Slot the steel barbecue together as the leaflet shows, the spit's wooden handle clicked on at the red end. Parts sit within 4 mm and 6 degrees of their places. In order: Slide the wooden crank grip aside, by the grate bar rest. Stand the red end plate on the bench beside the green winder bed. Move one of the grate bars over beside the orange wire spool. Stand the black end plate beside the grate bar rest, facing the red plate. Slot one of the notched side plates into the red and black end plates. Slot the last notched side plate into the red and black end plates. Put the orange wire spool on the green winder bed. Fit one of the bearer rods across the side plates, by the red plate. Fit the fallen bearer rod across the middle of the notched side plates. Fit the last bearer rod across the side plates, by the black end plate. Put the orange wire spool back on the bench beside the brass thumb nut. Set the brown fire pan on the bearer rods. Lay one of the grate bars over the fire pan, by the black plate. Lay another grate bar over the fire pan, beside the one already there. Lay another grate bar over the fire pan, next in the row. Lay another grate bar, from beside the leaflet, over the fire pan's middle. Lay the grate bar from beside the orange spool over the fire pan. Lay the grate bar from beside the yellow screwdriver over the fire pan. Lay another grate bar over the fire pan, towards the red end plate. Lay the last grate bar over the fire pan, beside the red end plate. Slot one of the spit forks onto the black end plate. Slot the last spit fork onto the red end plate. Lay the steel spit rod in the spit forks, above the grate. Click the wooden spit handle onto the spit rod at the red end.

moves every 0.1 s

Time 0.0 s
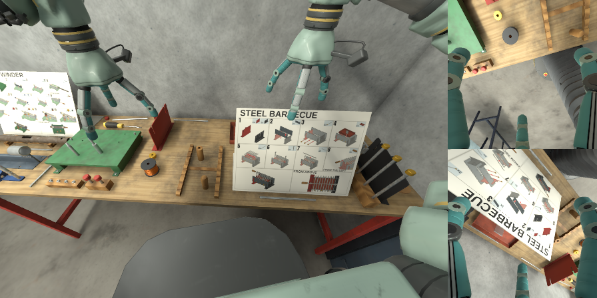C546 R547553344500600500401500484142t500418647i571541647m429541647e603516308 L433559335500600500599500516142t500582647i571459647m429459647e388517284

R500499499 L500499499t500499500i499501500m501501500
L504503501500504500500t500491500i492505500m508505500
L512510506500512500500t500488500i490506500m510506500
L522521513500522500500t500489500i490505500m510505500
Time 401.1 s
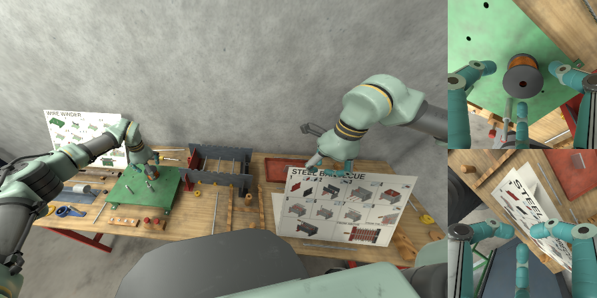C546 R575600321500600500595500530024t500480632i517510633m483510632e634553284 L413652359500600500543500590080t500548646i542476647m459476647e391578293

hold
L500502499
hold
hold
Lt500496500i496502500m504502500
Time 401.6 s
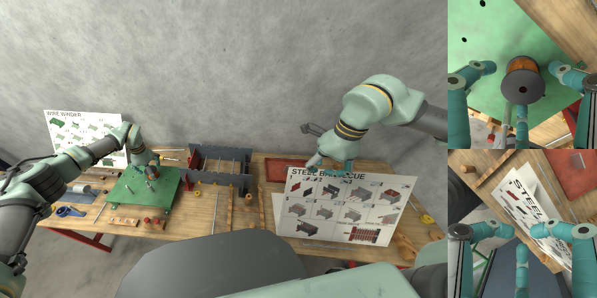C546 R575600321500600500595500530024t500480632i517510633m483510632e633553284 L413654360500600500543500590080t500548646i542476647m459476647e392579293

Lt500495500m504503500
Lt500495500i495502500m504503500
Lt500495500i495502500m504503500
Lt500495500i495503500m504502500
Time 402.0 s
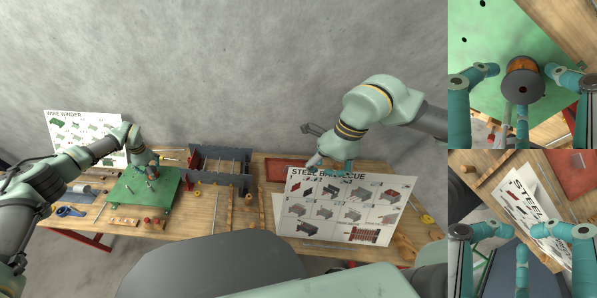C546 R575600321500600500595500530024t500480632i517510633m483510632e634553284 L413654360500600500543500590068t500542647i536479647m463479647e392579293

Lt500495500i495503500m505502500
Lt500495500i495503500m505502500
Lt500495500i495503500m505503500
Lt500495500i495503500m504503500
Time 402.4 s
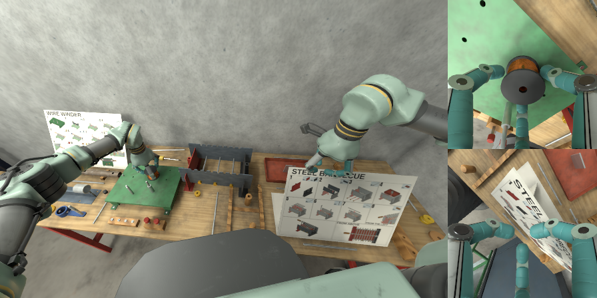C546 R575600321500600500595500530024t500480632i517510633m483510632e634553284 L413654360500600500543500590055t500535647i530482647m469482647e392579293

Lt500495500i495503500m504503500
Lt500495500i495503500m505503500
Lt500495500i495503500
Lt500495500i495503500m505502500
Lt500501500i499501500m502501500
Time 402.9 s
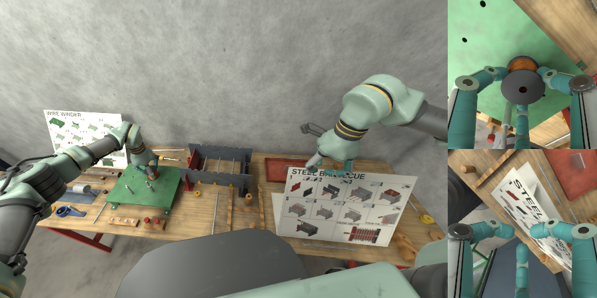C546 R575600321500600500595500530024t500480632i517510633m483510632e633553284 L413654360500600500543500590045t500531647i526485648m474485647e392579293

Lt500492497i489507495m510506496
Lt500483493i479513489m520512490
Lt500477490i472517484m527516485
Li473516485m526515486
hold
L500494499
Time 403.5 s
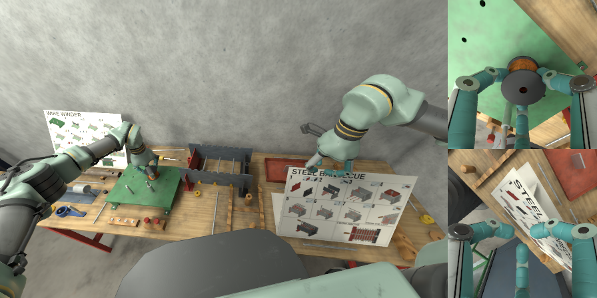C546 R575600321500600500595500530024t500480632i517510633m483510632e634553284 L413654359500600500543500590041t500529646i524486646m476486646e392580293

L500488498
L500477498
L500466497
L501453492500503500500
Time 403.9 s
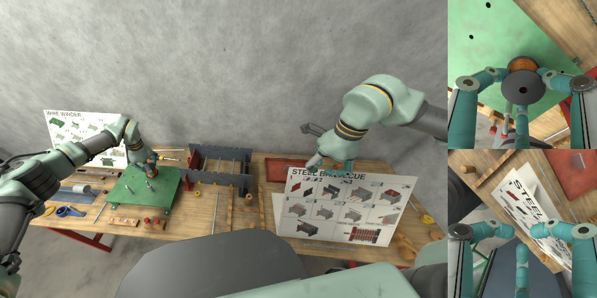C546 R575600321500600500595500530024t500480632i517510633m483510632e634553283 L413647359500600500543500590041t500529646i524486646m476486646e390576293

L503441486500506500500
L506435480500509500500
L511437476500512500500
L523455471500519499500
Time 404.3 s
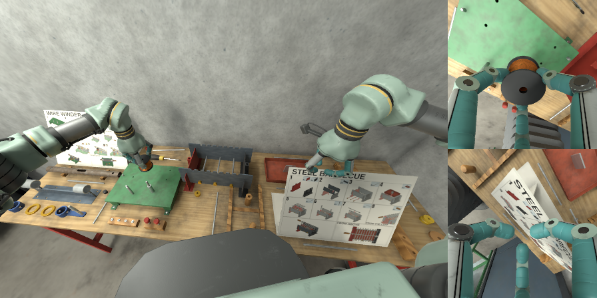C546 R575600321500600500595500530024t500480632i517510633m483510632e634553284 L415626353500600501554500584041t500529646i524486646m476486646e383564290

L536477466500525499500e494492495
L545503464499529500500
L549519465499531500500i475517485m525516486
L550528468500531500500
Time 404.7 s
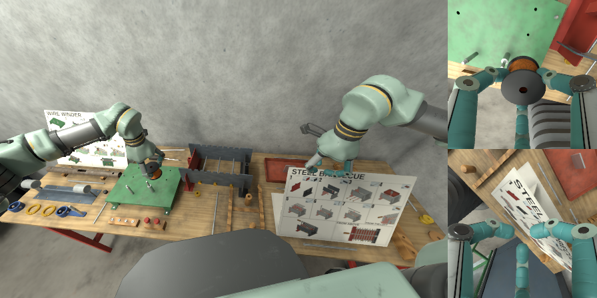C546 R575600321500600500595500530024t500480632i517510633m483510632e634553284 L431627341500600500579500561041t500529646i524486646m476486646e382563289

L550531468500531499500
L549531468500530500500
L549531467500530500500
L549530467500530500500
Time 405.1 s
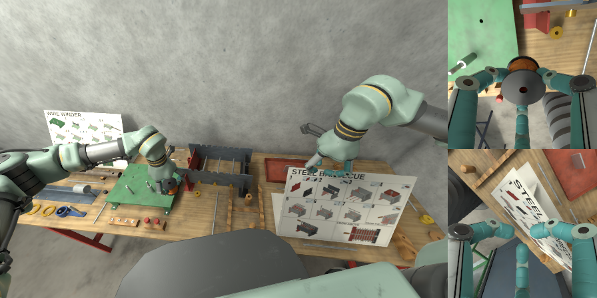C546 R575600321500600500595500530024t500480632i517510633m483510632e634553284 L448639330499600500596500528041t500529646i524486646m476486646e388570293

L549531468500531499500
L549533473500530499500
L547535479500527499500
L540533487500521500500
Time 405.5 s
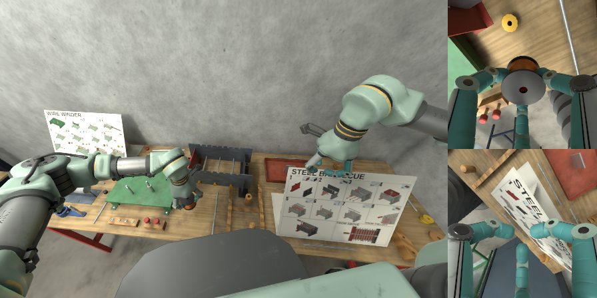C546 R575600321500600500595500530024t500480632i517510633m483510632e633553284 L465652321500600500600500492041t500529646i524486646m476486646e398578299

L530527495500515500500m524517487
L518516498500509500500
hold
hold
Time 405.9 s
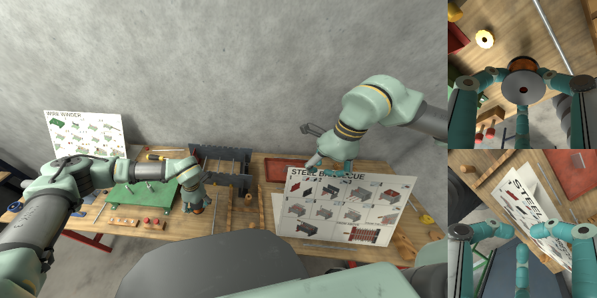C546 R574600321500600500595500530024t500480632i517510633m483510632e633553284 L472658320500600500598500481041t500529646i524486646m475486646e406582301

hold
hold
L499502500
L499508500
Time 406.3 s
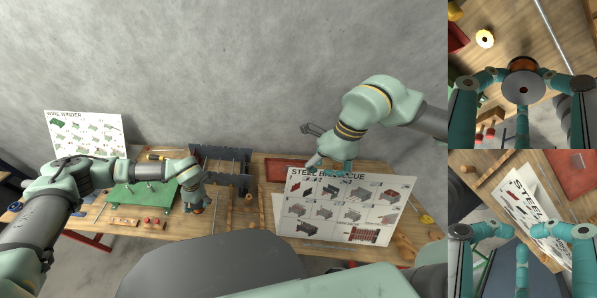C546 R574600321500600500595500530024t500480632i517510633m483510632e633553284 L472659321500600500598500482041t500529646i524486646m475486646e406583302

L499515501
L499518500500499500500
L499515500
L499510499
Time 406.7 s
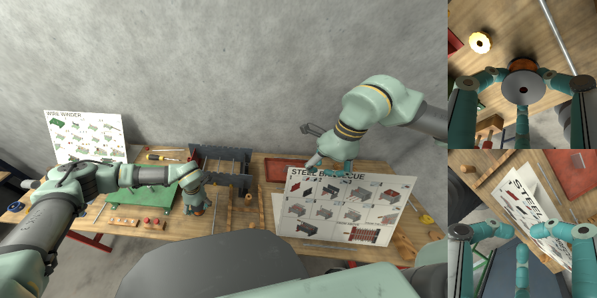C546 R574600321500600500595500530024t500480632i517510633m483510632e633553284 L472665321500600500598500482041t500529646i524486646m475486646e407586300

L499505499i475518486
L499503499
hold
hold
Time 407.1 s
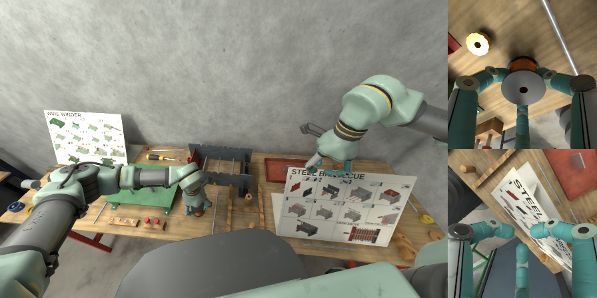C546 R574600321500600500595500530024t500480632i517510633m483510632e633553284 L471667321500600500598500483041t500529646i524486646m475486646e407588300

hold
L500499499t500483494i481514490m518513491
Lt500494499i493505498m507505498
Lt500501500i501500500m499500500
Lt500502500i502499500m498499500
L499499499t500503500i503499500m498499500
Lt500503500i503498500m497498500
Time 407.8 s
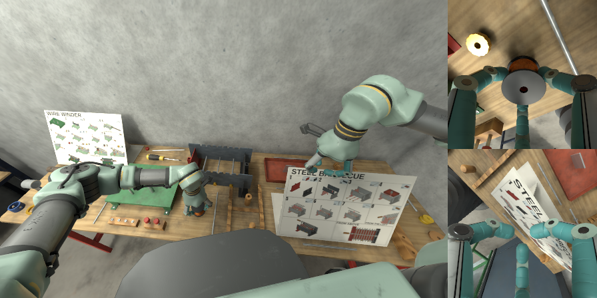C546 R574600321500600500595500530024t500480632i517510633m483510632e633553284 L472667322500600500598500482047t500532647i526485647m473485646e408588300

Lt500512500i512493500m489494500
Lt500512500i513493500m488493500
Li510494500m490494500
Lt500504500
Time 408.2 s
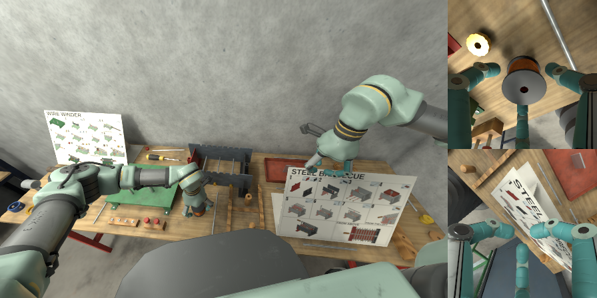C546 R574600321500600500595500530024t500480632i517510633m483510632e633553284 L472667322500600500598500482072t500544647i538478647m462479646e407588300

hold
hold
R497499498500499500500 L499498498
R487499496500496500500 L499492498
R474498494500491500500 L499484499
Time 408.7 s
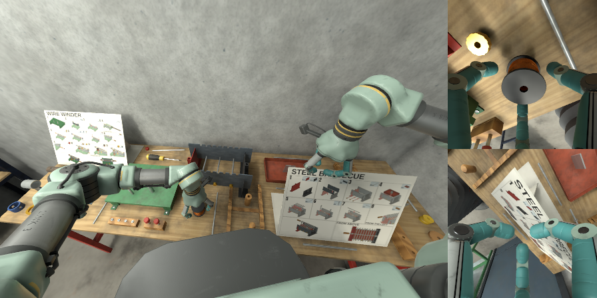C546 R573600321500600500595500531024t500480632i517510633m483510632e633553285 L471667321500600500598500482075t500545647i539477647m460477646e407588300

R457498491500485500500 L497472500500498500500e494487503
R445498489500480500500 L492462502500493500500
R438499488500478500500 L482457505500482500500
R436498487500477500500 L471456509500470500500
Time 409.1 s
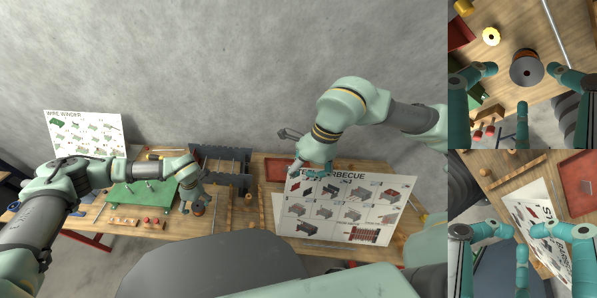C546 R556600318500600500586500551024t500480632i517510633m483510632e623553299 L469655322500600500600500490075t500545647i539477647m460477646e403581301

R436498487500478500500 L464457511500462500500
R436499486500477500500 L462457511500460500500
R436499487500477500500 L462458511500460500500
R437499487500477501500 L462458511500460500500
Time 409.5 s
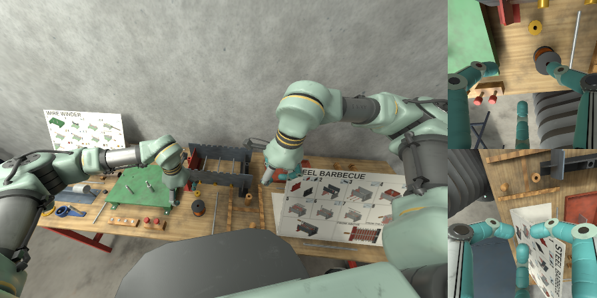C546 R535600314500600500569500573024t500480632i517510633m483510632e603552317 L457640326500600500593500537075t500545647i539477647m460477646e394574296

R437499487500478501500 L463458511500459500500
R439499487500478501500 L463458512500459500500
R447499488500481500500 L463463512500460500500
R458498491500485500500 L463470513500460500500
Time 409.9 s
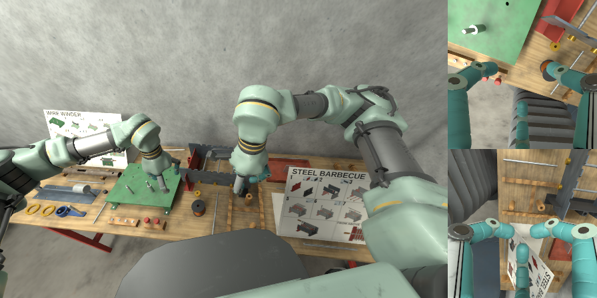C546 R513600310500600500547500588024t500480632i517510633m483510632e580551328 L444626331500600500564500577075t500545647i539477647m460477646e385567291

R476499494500491501500 L464479514500460500500
R490499497 L465486514500460501500e490501490
L465491514500460501500
L466493515500460501500
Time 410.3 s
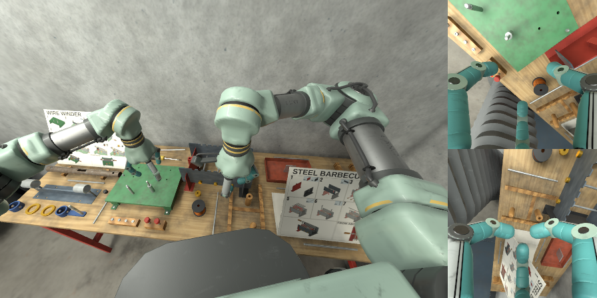C546 R507600309500600500540500592024t500480632i517510633m483510632e573550330 L431620336500600500520500598075t500545647i539477647m460477646e381566287

L465493515500460501500
L466494514500461501500
L470495512501466500500
L477496509501473500500
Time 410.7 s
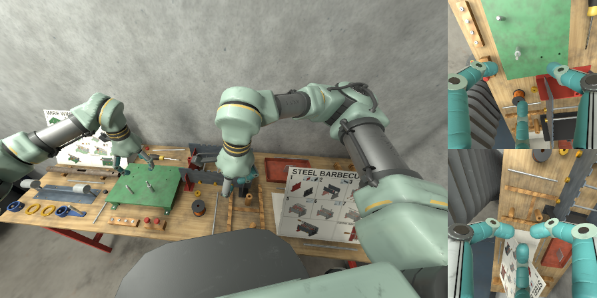C546 R507600309499600500540500592024t500480632i517510633m483510632e573550330 L419618342500600500473500596075t500546647i539477647m460477646e378566284

L487497505501484500500
L495497502500493501500
hold
L502498499
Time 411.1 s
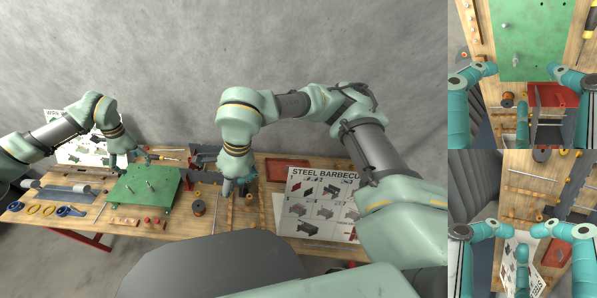C546 R507600309499600500540500592024t500480632i517510633m483510632e573550330 L415618343500600501459499591075t500546647i539477647m460477646e378566284

hold
hold
hold
R501499498 L502499499
R502498498
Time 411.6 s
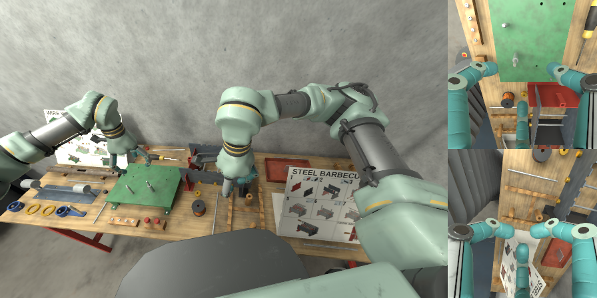C546 R507600309499600500540500592024t500480632i517510633m483510632e573550330 L415618343499600501459499591075t500546647i539477647m460477646e378566284

hold
hold
R501499499
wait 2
B500498498
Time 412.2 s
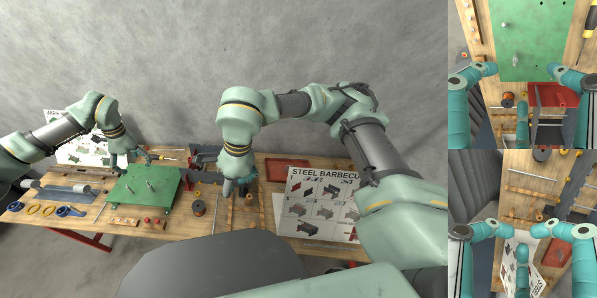C546 R507600309499600500540500592024t500480632i517510633m483510632e573550330 L416618343499600501459499591075t500545647i539477647m460477646e378566284

B500491493
L502498499 B500481485
B499469476
B498459468
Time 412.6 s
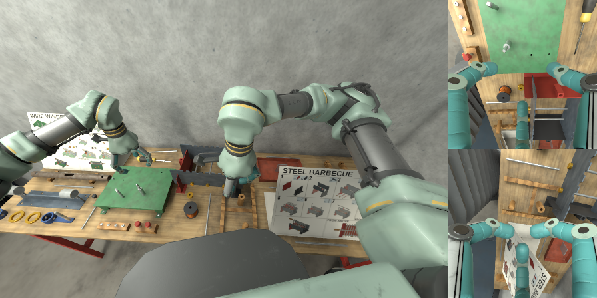C546 R509600309500600500540500592024t500480632i517510633m483510632e574550331 L417618344500600501459499591075t500545647i539477647m460477646e379566283

B498450461
B498443456
B497437451
B496433447
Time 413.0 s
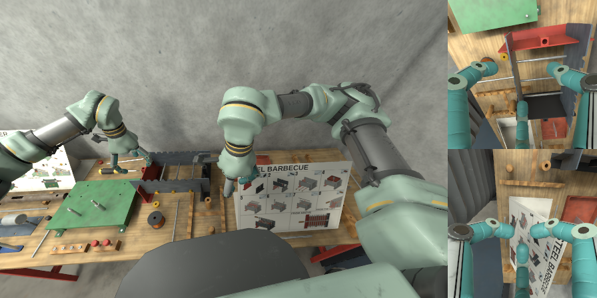C546 R508600308499600500540501592024t500480632i517510633m483510632e569550330 L416618343499600500459499591075t500545647i539477647m460477646e374566281

B495431445
B496431444
B496431445
B496433447
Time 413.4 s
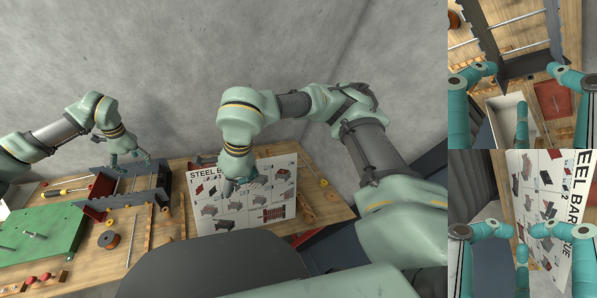C546 R507600308499600500540500592024t500480632i517510633m483510632e568550331 L416618343499600500459499591075t500546647i539477647m460477646e373566280

B496437451
B497444456
B498452461
B499460468
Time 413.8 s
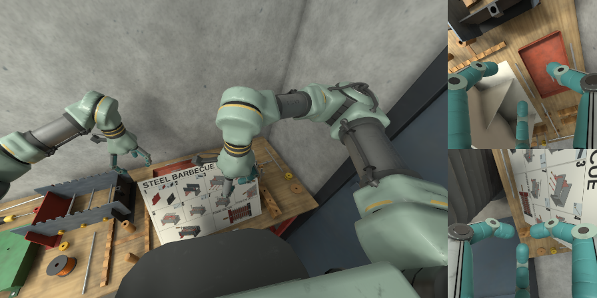C546 R507600308499600500540501592024t500480632i517510633m483510632e568550330 L415618343499600500459499591075t500546647i539477647m460477646e373566281

B499470476
B499480485
B500491493
hold
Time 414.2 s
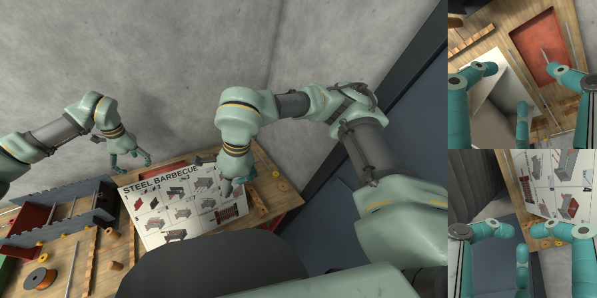C546 R506600309499600500540501592024t500480632i517510633m483510632e571550330 L414618343499600500459499591075t500545647i539477647m460477646e376566283

hold
hold
hold
hold
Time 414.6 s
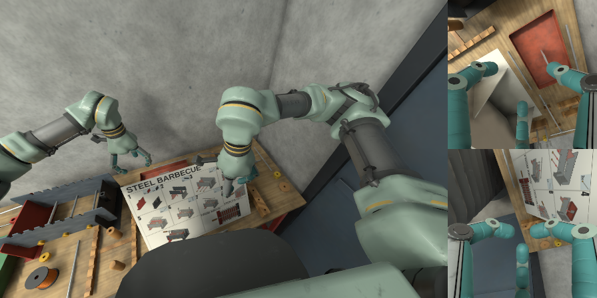C546 R508600309499600500540500592024t500480632i517510633m483510632e574550330 L416618343500600500459499591075t500545647i539477647m460477646e379566284

hold
hold
hold
hold
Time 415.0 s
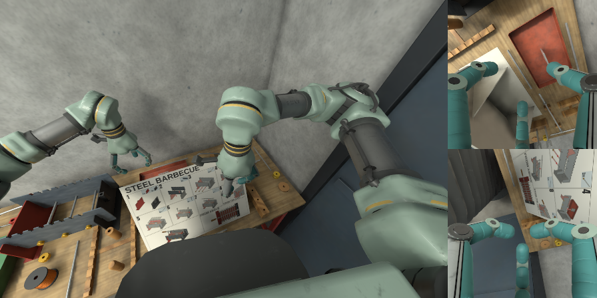C546 R507600309499600500540500592024t500480632i517510633m483510632e573550330 L416618343499600501459499591075t500545647i539477647m460477646e378566284

L500507505t500497500i497502500m503501500
L502517513500501500500t500488500i490506500m510506500
L504529523t500488500i489506500m510506500
L504537530500502500500t500488500i489506500m510506500
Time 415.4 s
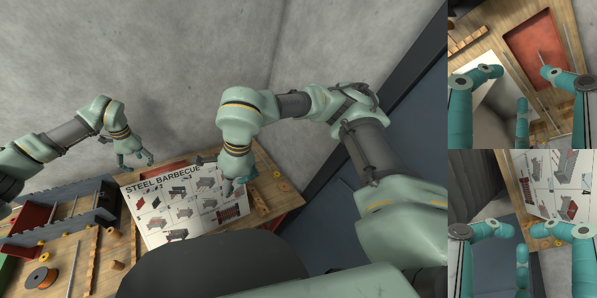C546 R507600309499600500540500592024t500480632i517510633m483510632e573550330 L416625349500600500460500592055t500535647i531482647m468482647e381569286

L504542533500502500500t500497499i497502499m503501499
L504542533t500490497i488507496m512507496
L504536528501502500500t500496500i496502500m504502500
L503528522i498501501
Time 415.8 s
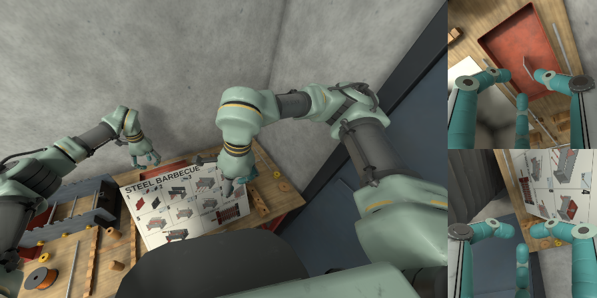C546 R507600309499600500540500592024t500480632i517510633m483510632e573550330 L417639360500600500462500593038t500527646i523487646m476486645e391576293

L502516512501501500500t500499500i497502500m502501500
Lt500489496i485509493m514508494
Lt500501500i501500500m500500501
Li505497502
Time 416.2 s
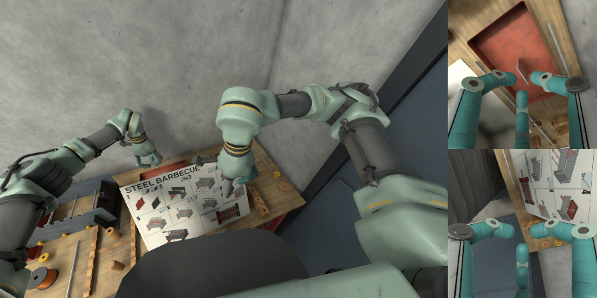C546 R507600309499600500540500592024t500480632i517510633m483510632e573550330 L417643363500600500463500593028t500524645i517490644m481489644e394578295

hold
L501500499
L507507498
L515515497500499500500
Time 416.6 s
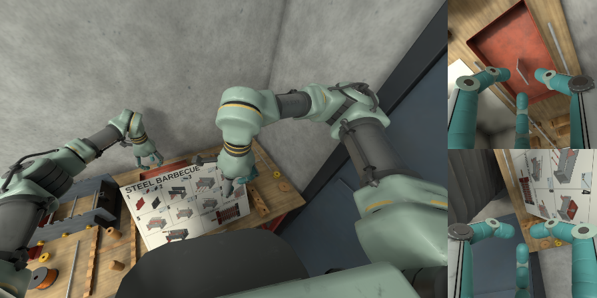C546 R507600309499600500540500592024t500480632i517510633m483510632e573550330 L418644363500600500463500593039t500528646i524486647m476486647e395578295

L522527495
L525534495
L519540495
L510538497
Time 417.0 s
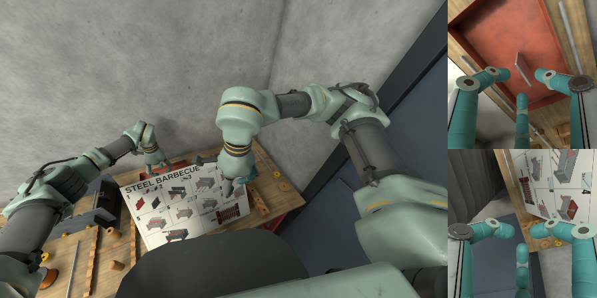C546 R507600309499600500540500592024t500480632i517510633m483510632e573550330 L426657361500600500462500593040t500528646i524486647m476486647e399586296

L503530498
L501521498
hold
hold
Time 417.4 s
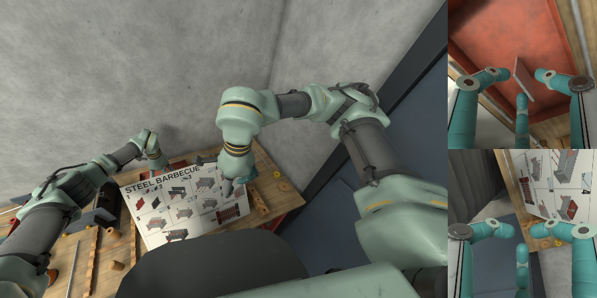C546 R507600309499600500540500592024t500480632i517510633m483510632e573550330 L426664361500600500462500593040t500528646i524486647m476486647e402591295

L500499499
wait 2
Lt500497501i496502500m504502500
Lt500496501m505503500
Lt500496500i496503500
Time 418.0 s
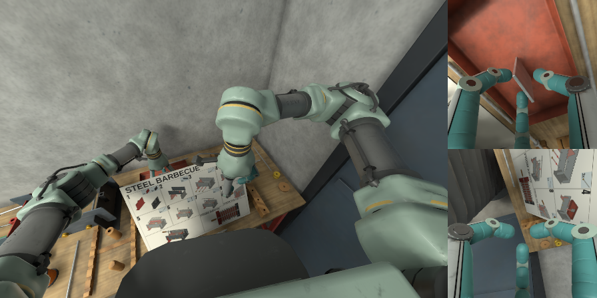C546 R507600309499600500540500592024t500480632i517510633m483510632e573550330 L426664361500600500462500593033t500525647i521488647m479488647e402591295

Lt500494500i496503500m505503500
Lt500494500i496503500m505503500
Lt500495500i495502500m505503500
Lt500494500i495502500m505503500
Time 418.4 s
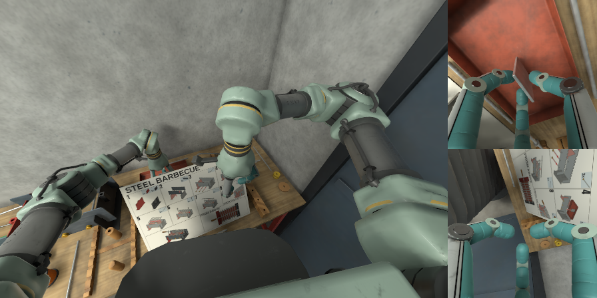C546 R507600309499600500540500592024t500480632i517510633m483510632e573550330 L426664361500600500462500593021t500519647i516491647m485491647e402591295

Lt500494500i495502500m505503500
Lt500495500i495503500m505503500
Lt500494500i495503500m505503500
Lt500494500i495503500m505503500
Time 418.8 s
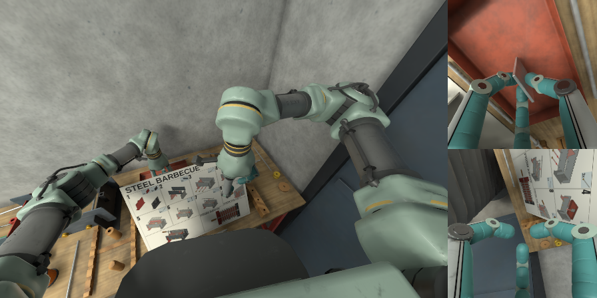C546 R507600309499600500540500592024t500480632i517510633m483510632e573550330 L426664361500600500462500593008t500512647i511493647m490494647e402591295

Lt500494500i495503500m506503500
Lt500500499i495503499m501501499
Li494504499
Lt500483491i483511488m518512487
